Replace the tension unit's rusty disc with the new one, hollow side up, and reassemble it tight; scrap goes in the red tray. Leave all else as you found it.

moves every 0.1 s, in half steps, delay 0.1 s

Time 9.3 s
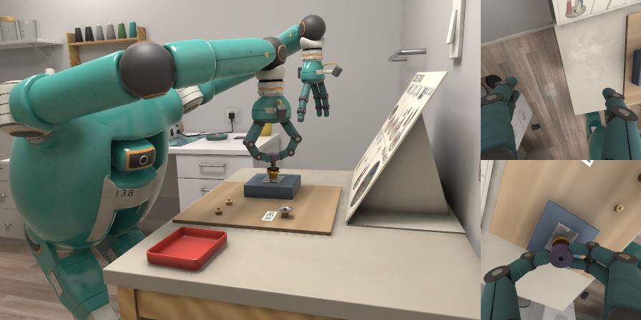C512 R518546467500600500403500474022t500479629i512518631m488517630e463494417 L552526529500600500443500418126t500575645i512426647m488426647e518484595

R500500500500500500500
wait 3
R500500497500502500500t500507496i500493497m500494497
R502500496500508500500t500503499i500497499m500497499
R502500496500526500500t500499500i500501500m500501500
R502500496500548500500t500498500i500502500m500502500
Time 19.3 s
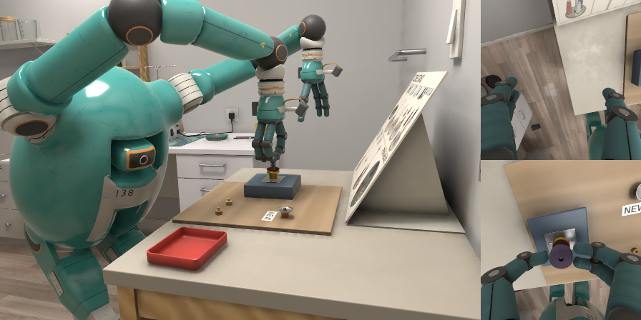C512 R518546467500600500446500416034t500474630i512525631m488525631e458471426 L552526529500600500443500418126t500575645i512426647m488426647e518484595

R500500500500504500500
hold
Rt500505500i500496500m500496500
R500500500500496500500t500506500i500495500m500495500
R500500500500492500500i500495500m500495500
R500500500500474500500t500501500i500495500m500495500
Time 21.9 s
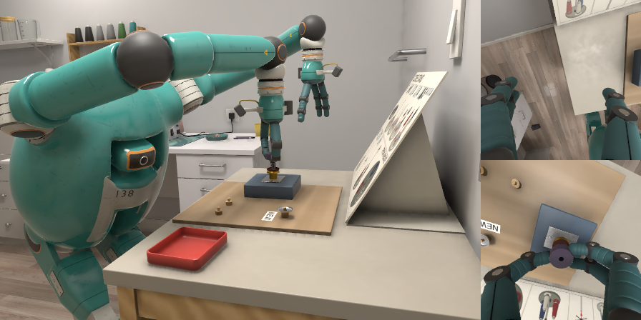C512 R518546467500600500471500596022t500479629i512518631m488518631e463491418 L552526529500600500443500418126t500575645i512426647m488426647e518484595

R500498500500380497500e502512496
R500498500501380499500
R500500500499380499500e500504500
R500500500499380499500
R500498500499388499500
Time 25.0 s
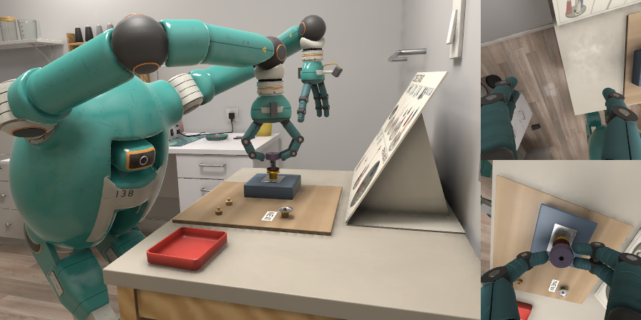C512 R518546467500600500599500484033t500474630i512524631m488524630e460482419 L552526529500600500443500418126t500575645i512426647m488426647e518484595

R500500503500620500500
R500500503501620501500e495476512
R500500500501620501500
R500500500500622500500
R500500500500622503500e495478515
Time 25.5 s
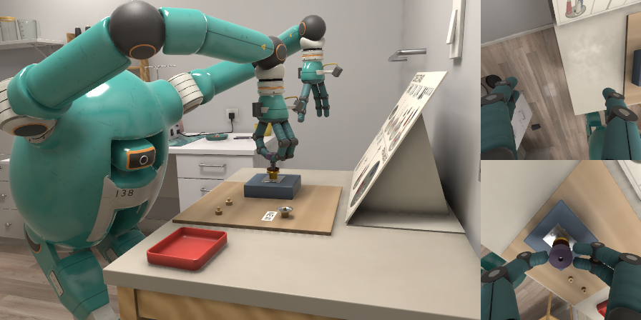C512 R518546467500600500539500408033t500474630i512524631m488524630e459477422 L552526529500600500443500418126t500575645i512426647m488426647e518484595

R500498500500620503500
R501500501500612500500
R500500500500570500500
R500500500500526500500
hold
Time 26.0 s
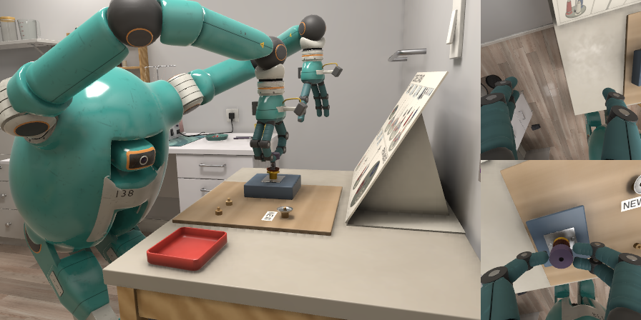C512 R518546467500600500447500415033t500474630i512524631m488524630e458472425 L552526529500600500443500418126t500575645i512426647m488426647e518484595

hold
R500500500500498500500t500505500i500496500m500496500
R500500500500492500500t500506500i500495500m500495500
R500500500500474500500i500495500e500500500
R500500500500452500500t500499500i500495500m500495501
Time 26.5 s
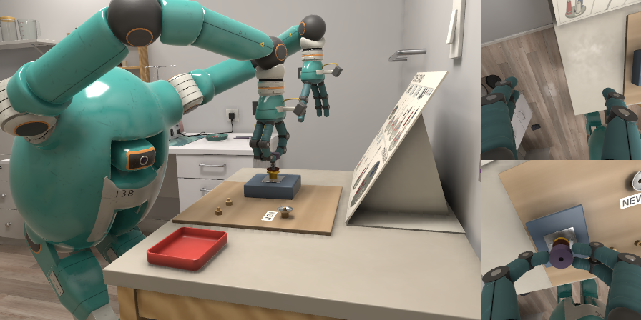C512 R518546467500600500449500414026t500478630i512521631m488521630e458472425 L552526529500600500443500418126t500575645i512426647m488426647e518484595

R499500499500420500500i500495500m500495500
R499500499500394500500t500500499i500499500m500499500e505522485
R500500500501384499500t500504498i500499499m500499499
R500500503500382497500t500507497i500497498m500499498e505520488
R500500500499380499500t500507497m500497498
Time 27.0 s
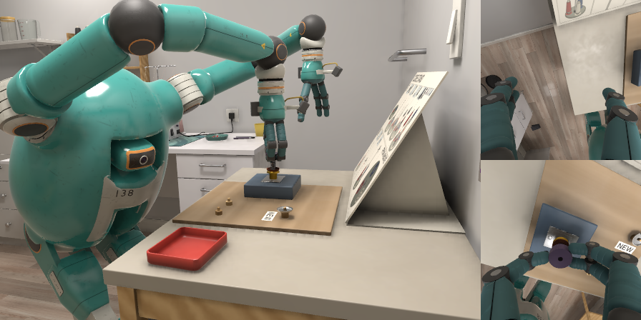C512 R518546467500600500531501405024t500478630i512519631m488518631e460478421 L552526529500600500443500418126t500575645i512426647m488426647e518484595

R500500500499380499500t500507497i500494497m500495498e505522490
R500498500500380500500
R500498500500380500500e502516493
R500498500500380500500i500494498m500495498
R500498500500380497500
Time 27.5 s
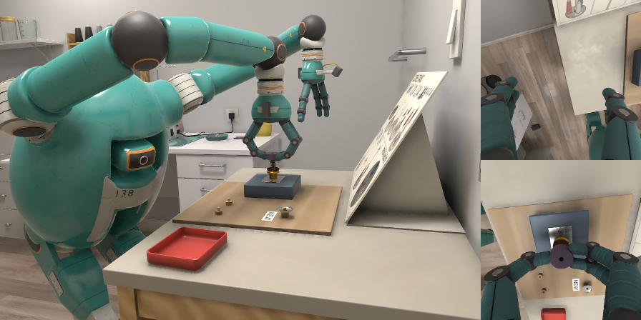C512 R518546467500600500597500475022t500479629i512518630m488518630e461482420 L552526529500600500443500418126t500575645i512426647m488426647e518484595

R500498500500380497500e505518493
R500498500500380500500
R500498500499380499500e504512499
R500500500499380499500
R500498500499378499500e504514499
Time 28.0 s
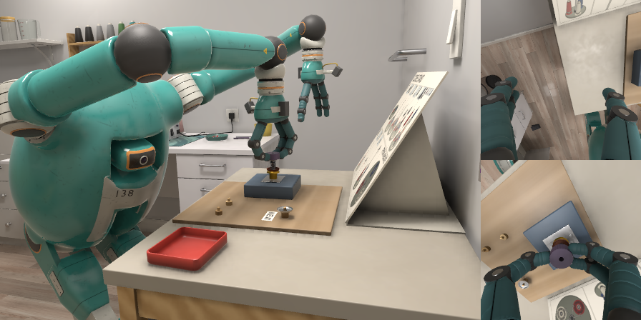C512 R518546467500600500557500582022t500479629i512518631m488518630e462488418 L552526529500600500443500418126t500575645i512426647m488426647e518484595

R500498500500380500500
R500500500500380500500e504508502
R500498500499380499500
R500498500499380499500
R500498500499380499500e500510497
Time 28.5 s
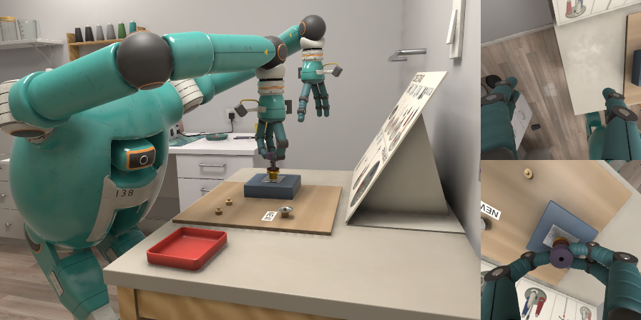C512 R518546467500600500451500587022t500479629i512518631m488518630e463492417 L552526529500600500443500418126t500575645i512426647m488426647e518484595

R500498500500380500500
R499498501500380500500
R499498501499378499500e501510499
R500500500500386497500
R500498500500430500500
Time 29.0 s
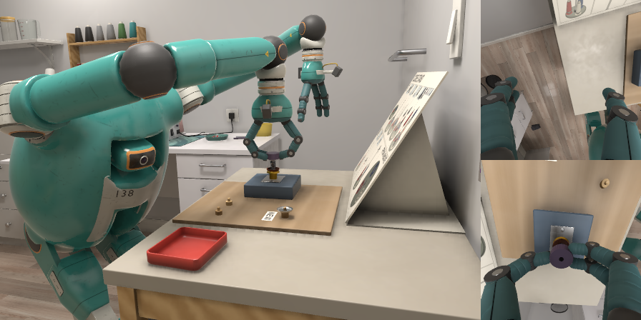C512 R518546467500600500400500506022t500479629i512518631m488518630e463494417 L552526529500600500443500418126t500575645i512426647m488426647e518484595

R500498500500474500500
hold
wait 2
Rt500505498
hold
hold
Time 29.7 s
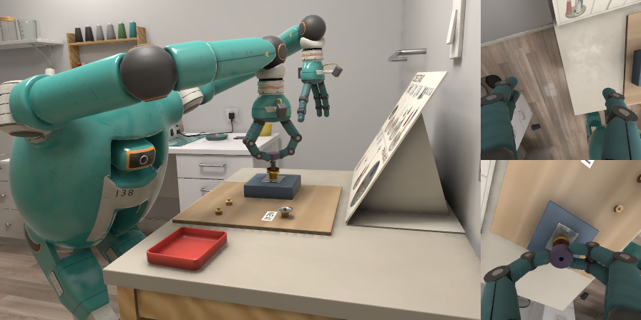C512 R518546467500600500403500475022t500479630i512518631m488518630e463495417 L552526529500600500443500418126t500575645i512426647m488426647e518484595

R500498500
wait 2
Rt500503499i500497498m500497499
R500498500500506500500t500500499i500499500m500499500
R500498500500524500500t500498500i500502500m500502500
R500498500500548500500t500497500i500503500m500503500e496492498
R501498499500580500500t500496500i500504500m500504500
R501500499501606501500t500496500i500506500m500505500e500488503
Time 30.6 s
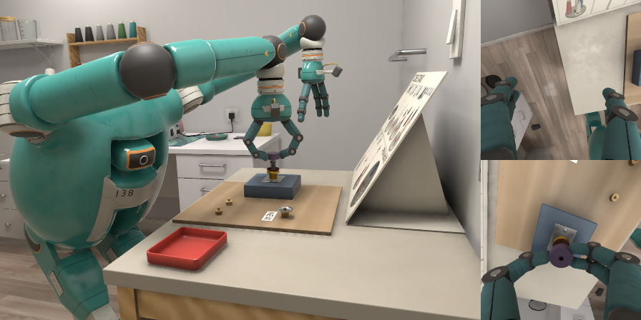C512 R518545467500600500400500500027t500476630i512520631m488520631e463495417 L552526529500600500443500418126t500575645i512426647m488426647e518484595

R500500500501616501500t500498500i500504500
R500500500501620501500e499488501
R501502499501620501500
R501500499501620501500e498482504
R499502499500620503500
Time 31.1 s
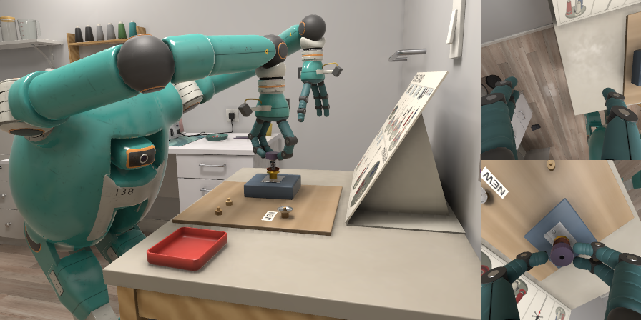C512 R519545467500600500453500588034t500474630i512525631m488525631e463492417 L552526529500600500443500418126t500575645i512426647m488426647e518483595

R499498499499620501500
R499498499500620500500e496482501
R500500500500620500500
R500500500501620501500
R499500501501622501500e497486503
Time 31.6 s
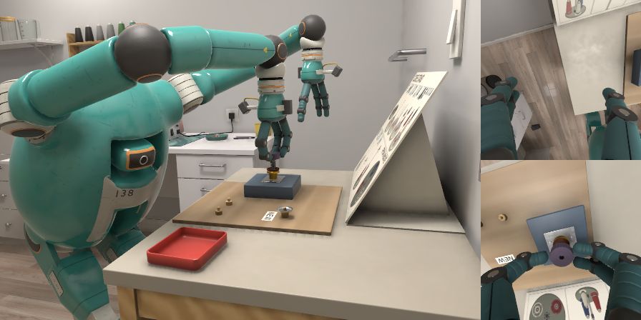C512 R519545467500600500567500574034t500474630i512525631m488525631e462487418 L552526529500600500443500418126t500575645i512426647m488426647e518484595

R497500500501622501500
R497500500500620500500e496480504
R500502500500620500500
R501500501501620501500e494476508
R500500500501620501500
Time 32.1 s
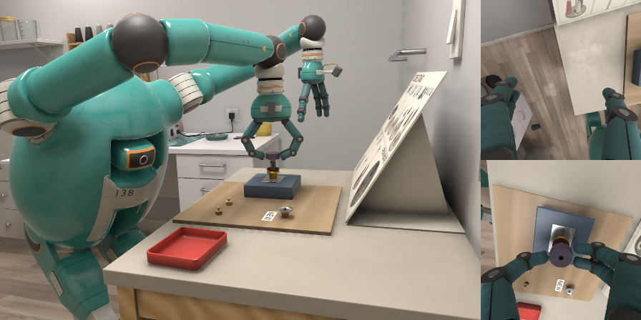C512 R518545467500600500599500483034t500474630i512525631m488525631e461483419 L552526529500600500443500418126t500575645i512426647m488426647e518484595

R500498500500620500500
R500500503500620500500e495480510
R499500501501620501500
R501500501501620501500e493474514
R500500500500620503500
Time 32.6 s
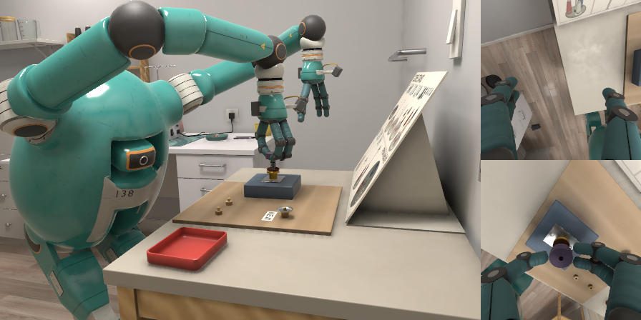C512 R518545467500600500529500404034t500474630i512525631m488525631e459478421 L552526529500600500443500418126t500575645i512426647m488426647e518484595

R501500501499620501500
R500500500500612500500
R500500500500572500500
hold
R501500501500504500500
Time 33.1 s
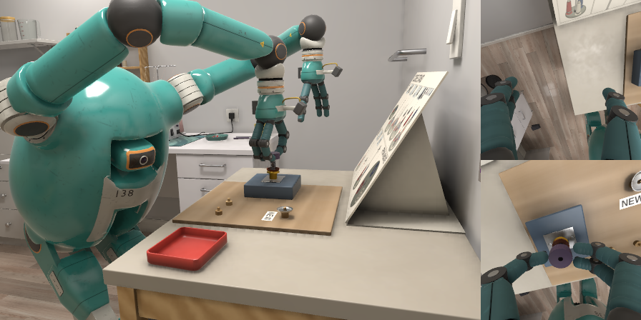C512 R518545467500600500445500417034t500474630i512525631m488525631e458473425 L552526529500600500443500418126t500575645i512426647m488426647e518484595

hold
Rt500507500i500495500m500495500
R500500500500496500500e497494503
R500500500500492500500i500494500m500495500
R499500499500474500500t500499500i500494500m500495500
R499500499500452500500t500498499i500499499m500499499
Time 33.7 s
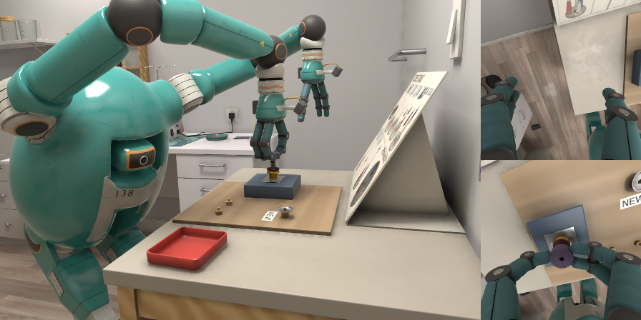C512 R519545467500600500449500414025t500479630i512520631m488521631e458472425 L552526529500600500443500418126t500575645i512426647m488426647e518484595

R499500499500420500500t500501498i500498499m500498499
R500500500500394500500t500505497i500497498m500497498e504518489
R500500500501384499500t500507497i500496498m500496498
R500500500500382497500
R500500500500380497500t500506498i500495498m500495498e505522488
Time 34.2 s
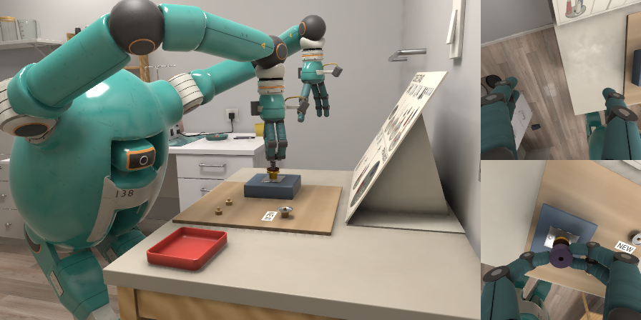C512 R518545467500600500531500405022t500479629i512518630m488518630e460478421 L552526529500600500443500418126t500575645i512426647m488426647e518484595

R500498500499380499500
R500498500499380499500m500495498e505518493
R500500500500380500500t500506498i500494498m500494498
R500498500500380500500e505520493
R500498500499380499500
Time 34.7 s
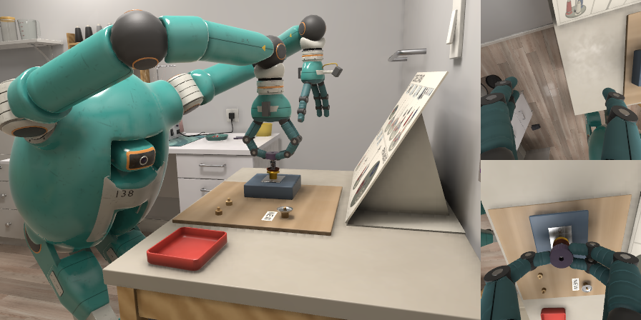C512 R518545467500600500597500475022t500479629i512518630m488518630e461483419 L552526529500600500443500418126t500575645i512426647m488426647e518484595

R500500500499380499500e502512496
R500500500500380500500
R500498500500380500500
R500500500500380500500e503514497
R500500500499380499500
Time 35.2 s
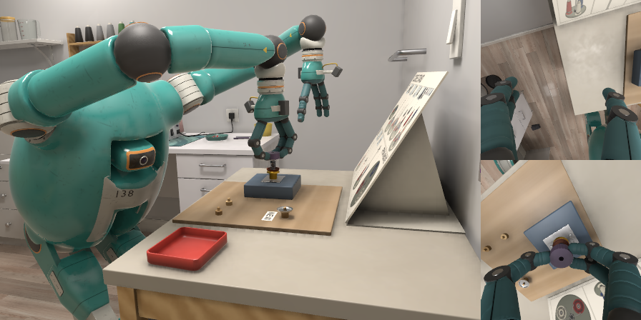C512 R518545467500600500557500582021t500479629i512518631m488518631e462488418 L552526529500600500443500418126t500575645i512426647m488426647e518484595

R500498500499380499500
R500500500501378499500e503512497
R500500500501378499500
R500498500499380499500
R500498500499380499500e503510500
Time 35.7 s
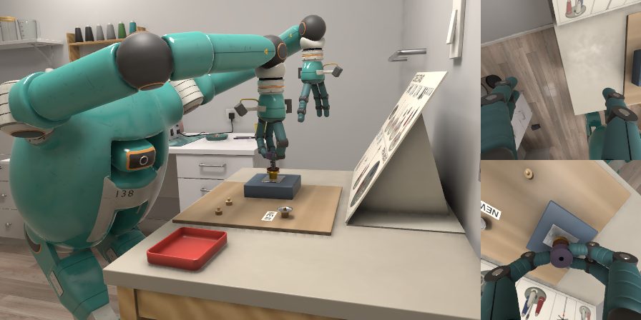C512 R518545467500600501461499592021t500479629i512518631m488518631e462491417 L552526529500600500443500418126t500575645i512426647m488426647e518484595

R501500501499380499500
R501500501499380499500
R500502500500380500500e503512500
R500500500500388500500
R500496500499430499500
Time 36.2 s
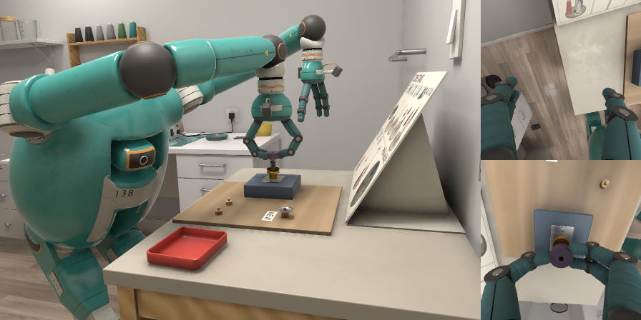C512 R518545467500600500400500496021t500479629i512518631m488518631e463495417 L552526529500600500443500418126t500575645i512426647m488426647e518484595

R499496501500474500500
R499496501
R500498500500500500500
hold
hold
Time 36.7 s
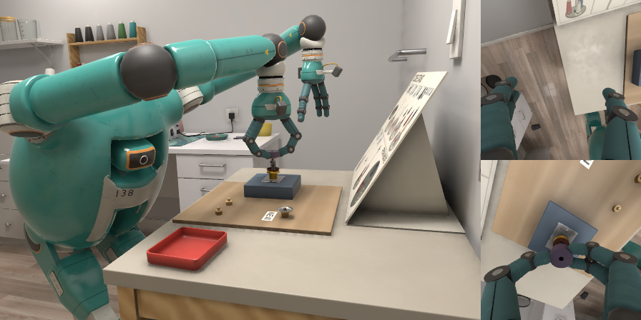C512 R518544467500600500403500475021t500479629i512518631m488518631e463495418 L552526529500600500443500418126t500575645i512426647m488426647e518484595

R500490500
R500480497500504500500
R495476486500524500500i500495498m500494497e492482491
R488480468500552500500e481482472
R478490442500580500500e470486451
R471504419501602501500e456492432
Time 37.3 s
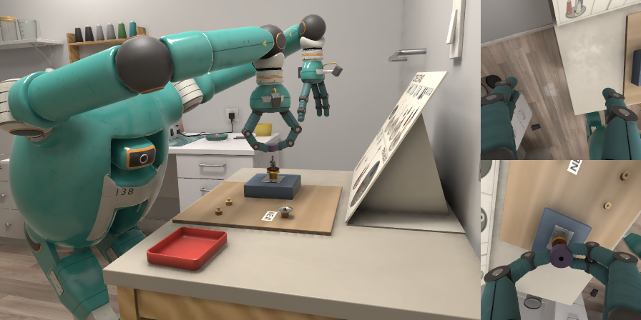C512 R517540464500600500400500493021t500479629i512518631m488518630e462492415 L552526529500600500443500418126t500575645i512426647m488426647e518483595

R468514406501612501500
R465530406501616501500
R469544413500616500500
R472558426500614503500e452516446
R482562452501614501500e472514469
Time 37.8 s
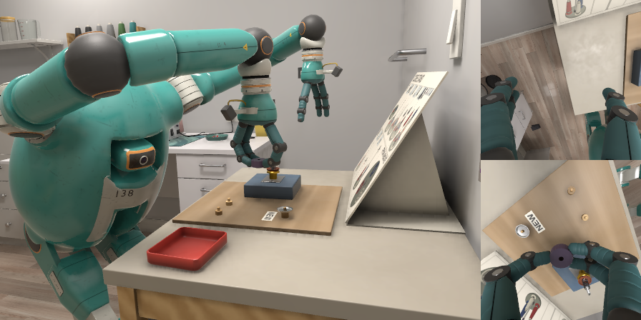C512 R508547439500600500450500587021t500479629i512518631m488518630e446494394 L552526529500600500443500418126t500575645i512426647m488426647e518484595

R493558477501612501500e484514482
R498554491500592503500
R501544499499568501500
R501538501500538500500
R500528500
